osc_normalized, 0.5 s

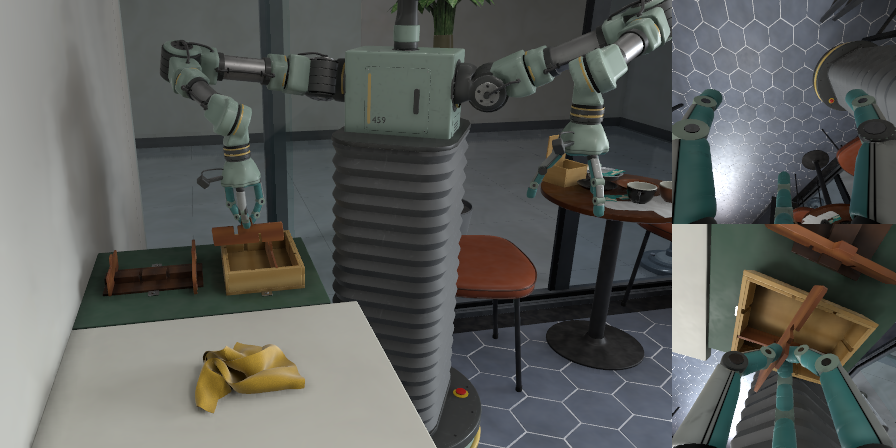R 400 -274 143, -3 8 -100, -93 -37 0, 0, tips 0 -10 147, 5 5 146, -6 5 145. L 346 428 262, 0 0 -100, 0 -100 0, 142, tips 0 82 147, 71 -41 147, -71 -41 147. Base. Camera 1609 361 641, -89 -30 -35, -33 95 0

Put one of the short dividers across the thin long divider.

[-0.040, 0.091, -0.112, 0.004, 0.004, 0.137, 0.70, 0.000, 0.000, 0.000, 0.000, 0.000, 0.000, 0.000, 0.000, 0.000, 0.000, 0.002, -0.001, 0.000, 0.000, 0.000, -1.00, 0.000, 0.000, 0.000, 0.000, 0.000, 0.000, 0.000, 0.000, 0.000, 0.000, 0.000, 0.000]
